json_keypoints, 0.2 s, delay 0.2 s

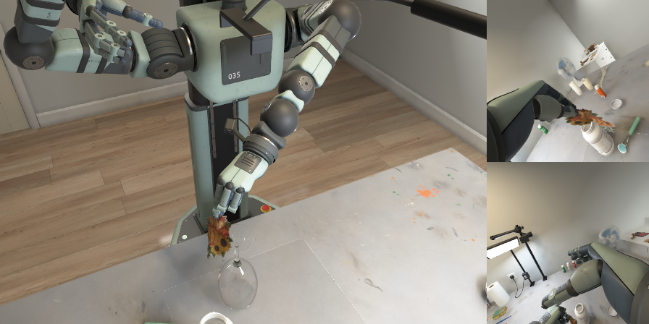R 466 -326 572, 63 69 -36, 76 -65 8, 81, tips 13 -10 103, 18 89 104, 3 90 105, -11 90 102. L 568 -263 277, 14 -46 -88, -60 67 -45, 0, tips 12 -36 106, 14 -45 106, 5 -37 59, -8 -34 52. Camera 1045 -434 804, -70 32 -63, 42 91 -1
{"right": {"points": [390.1, -408.4, 614.4, 427.8, -293.0, 567.5, 503.8, -358.3, 575.9], "thumb": [12.5, -10.3, 103.3], "index": [17.8, 89.0, 104.3], "middle": [3.3, 89.6, 105.3], "ring": [-10.6, 89.9, 102.2]}, "left": {"points": [551.5, -207.7, 382.1, 562.1, -256.5, 272.5, 574.0, -269.8, 281.4], "thumb": [11.5, -35.9, 105.5], "index": [13.7, -44.6, 105.9], "middle": [5.1, -37.0, 59.3], "ring": [-8.4, -33.8, 52.4]}}

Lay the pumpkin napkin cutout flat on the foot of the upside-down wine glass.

{"right": {"points": [389.9, -409.1, 614.2, 427.7, -293.7, 567.4, 503.7, -359.0, 575.8]}, "left": {"points": [543.9, -150.5, 353.1, 555.6, -214.5, 251.7, 567.2, -226.5, 262.6], "thumb": [12.5, -42.7, 103.9], "index": [14.7, -37.1, 104.0], "middle": [5.1, -37.0, 59.1], "ring": [-8.4, -33.8, 52.3]}}
